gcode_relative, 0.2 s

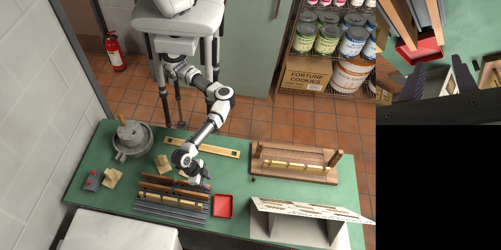R 788 268 130, -1 47 -88, -100 -1 0, 41. Base. Camera 1291 368 1321, -55 -18 -82, -22 97 -6

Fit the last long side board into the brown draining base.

G91 G1 X20.4 Y-41.8 Z-0.7 A0.1 B0.0 C-0.4 S40.5
